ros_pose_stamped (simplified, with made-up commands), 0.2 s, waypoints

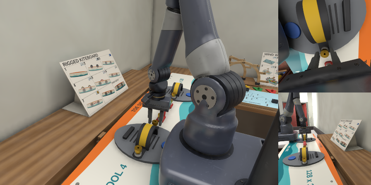R 268 -114 55, 0 0 -100, 100 7 0, 36. Base. Camera 83 482 477, 37 -83 -42, -91 -42 3
pose: {position: {x: 0.2680, y: -0.1144, z: 0.0555}, orientation: {x: -0.681, y: -0.732, z: 0.001, w: 0.000}}
gripper: {position: 0.0362}
base: {forward: 0.0000, left: 0.0000, turn_left: 0.000}

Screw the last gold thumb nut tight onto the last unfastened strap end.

pose: {position: {x: 0.2683, y: -0.1143, z: 0.0552}, orientation: {x: -0.472, y: -0.882, z: 0.001, w: 0.000}}
gripper: {position: 0.0302}
